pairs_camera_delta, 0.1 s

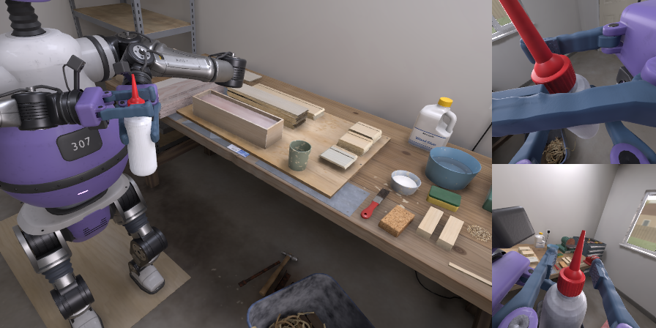R -200 -125 640, 99 -11 11, 16 60 -79, 56. L -225 -62 675, 18 87 -45, -97 10 -21, 43. Camera 721, 5 -80 -60

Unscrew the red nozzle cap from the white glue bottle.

R: position x=+3 y=-1 z=+1 rotation rx=+0.0 ry=+0.1 rz=+0.0 | L: position x=+0 y=-1 z=+0 grip=-6
